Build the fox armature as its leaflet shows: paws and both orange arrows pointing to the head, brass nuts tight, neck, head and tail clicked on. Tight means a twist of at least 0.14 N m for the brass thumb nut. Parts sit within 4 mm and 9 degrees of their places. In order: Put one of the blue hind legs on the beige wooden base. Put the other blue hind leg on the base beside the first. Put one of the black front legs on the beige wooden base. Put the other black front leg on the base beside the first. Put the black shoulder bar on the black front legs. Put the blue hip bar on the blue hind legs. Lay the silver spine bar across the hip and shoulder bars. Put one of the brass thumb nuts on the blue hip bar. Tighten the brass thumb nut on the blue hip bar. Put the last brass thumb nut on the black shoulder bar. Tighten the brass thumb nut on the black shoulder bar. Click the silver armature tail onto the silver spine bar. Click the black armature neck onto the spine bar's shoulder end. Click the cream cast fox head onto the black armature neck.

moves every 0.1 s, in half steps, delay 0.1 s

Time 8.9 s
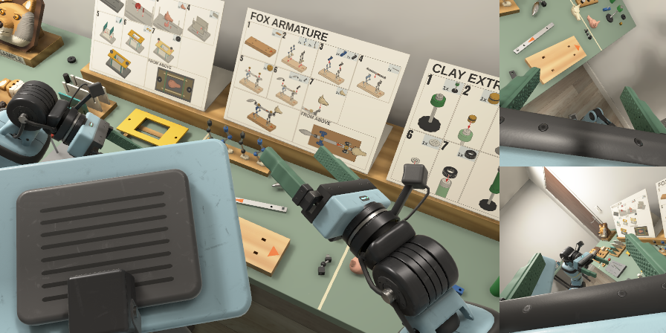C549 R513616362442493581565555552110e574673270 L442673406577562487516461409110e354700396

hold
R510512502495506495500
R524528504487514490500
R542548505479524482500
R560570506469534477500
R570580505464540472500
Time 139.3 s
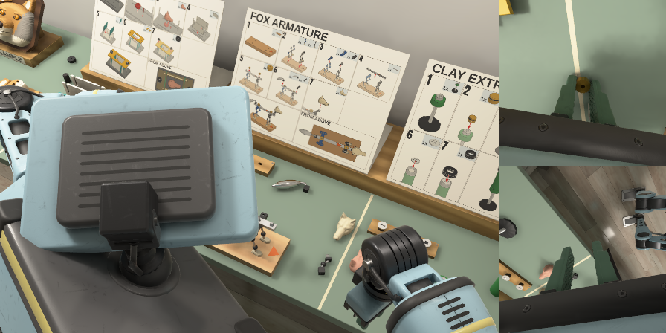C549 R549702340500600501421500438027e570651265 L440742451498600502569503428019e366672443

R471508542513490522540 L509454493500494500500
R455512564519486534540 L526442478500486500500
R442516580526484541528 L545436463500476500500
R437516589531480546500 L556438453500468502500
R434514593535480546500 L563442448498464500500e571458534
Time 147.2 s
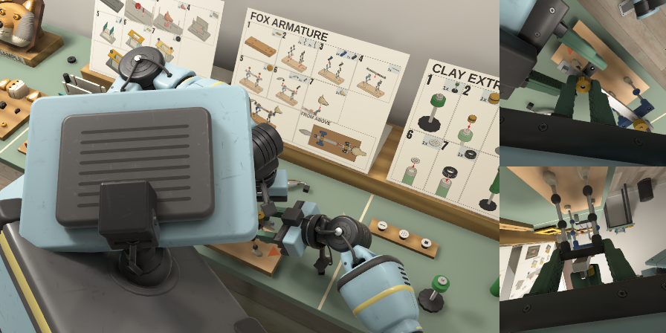C549 R499715400420540544452500412053e563697301 L501709401500600501401500510019e443654450

L502500500500602500500e502508500
L502500500500604500500
L502500500500604500500
L502500500502604498500e502508500
L502500500502602498500
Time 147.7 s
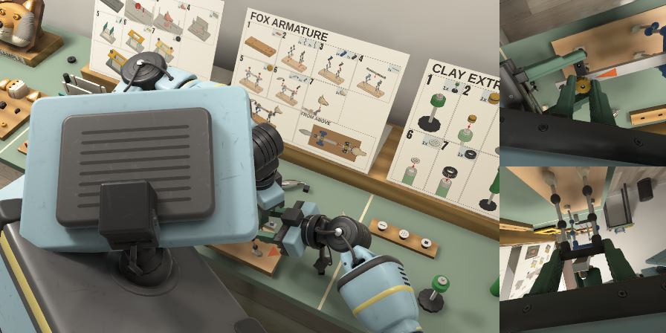C549 R499715400420540544452500412053e563697301 L501709401499600501454499589019e443658451

L502500500500602500500
L502500500500604500500e504508499
L500500500502596498500
L500500500502558498500
L502500502500520500500
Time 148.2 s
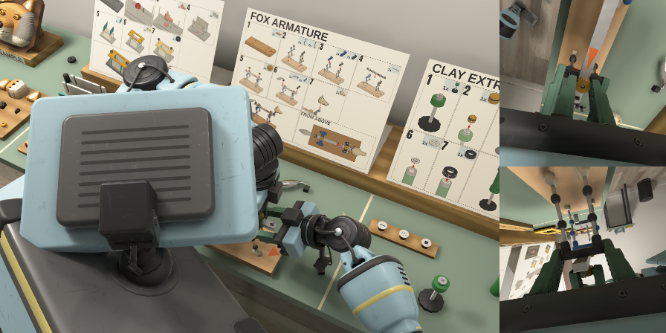C549 R499715400420540544452501412053e563697301 L501709400500600501543499590019e443660451

hold
hold
L500500500502500498510
L500500500502500498508
L500500500500498500500
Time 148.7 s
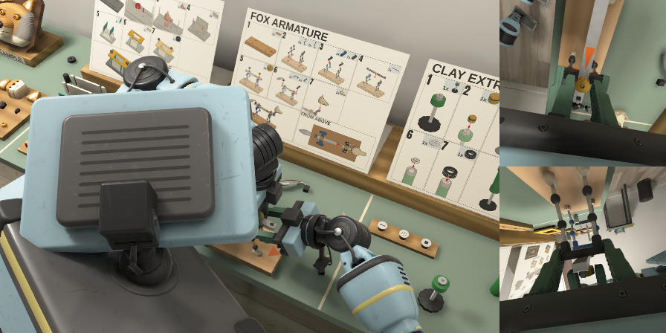C549 R499715400420540544452501412053e563697302 L501709401500600501547499588028e443661451

hold
L500500500500492500500
L500498502500454500500
L500498502500414500500e496488501
L500500502500396500500
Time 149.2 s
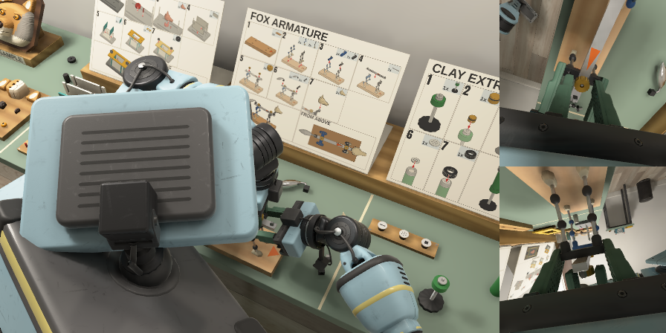C549 R499715400420540544452501412053e563697302 L501709401500600501523499597027e443660451

L500500500498394500500
L500500500498394500500e496486497
L500500500498394502500
L500500500498392500500
L500500500500392500500e498484498
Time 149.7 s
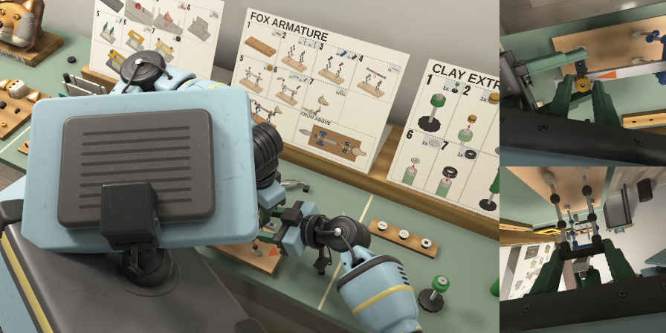C549 R499715400420540544452501412053e563697302 L501709401500600501429499571027e443657451

L500500500500394502500
L500500498500394500500
L500502500500392500500
L500500500498392500500e496482497
L500500500498394500500
